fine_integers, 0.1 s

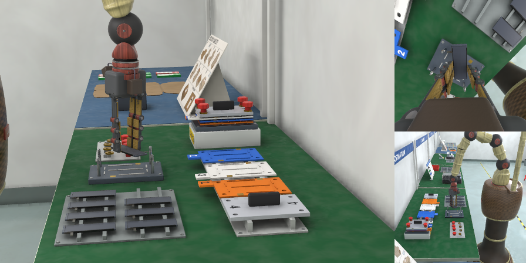R 481 25 895, -5 3 -100, -82 -57 2, 37. Base. Camera 469 -1563 1277, 12 97 -22, 99 -12 -2
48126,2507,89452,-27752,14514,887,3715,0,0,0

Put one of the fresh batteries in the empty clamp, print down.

47102,5795,89415,-30028,8090,1028,2949,10,5,2
